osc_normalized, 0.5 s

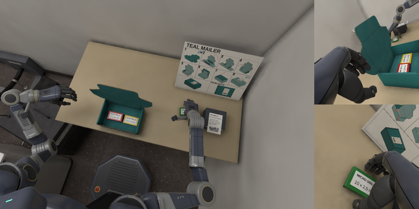R 592 -365 870, 2 0 -100, 98 18 3, 73, tips 15 3 124, 21 91 126, 4 91 125, -12 91 122, -27 92 108. L 450 242 1042, 12 -51 -85, -51 71 -49, 35, tips 15 -21 124, 21 -72 125, 4 -72 125, -13 -73 122, -27 -75 109. Base. Camera 263 -257 1883, 31 7 -95, 23 -97 0

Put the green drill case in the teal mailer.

[0.000, 0.000, -0.037, 0.000, 0.000, 0.000, -0.41, -0.001, 0.027, 0.000, 0.000, -0.015, -0.006, 0.000, -0.026, 0.000, 0.000, -0.020, 0.000, 0.000, -0.032, 0.010, 0.000, 0.000, 0.000, 0.000, 0.000, 0.000, 0.26, 0.000, 0.000, 0.000, 0.000, 0.000, 0.000, 0.000, 0.000, 0.000, 0.000, 0.000, 0.000, 0.000, 0.000, 0.000, 0.000, 0.000, 0.000]
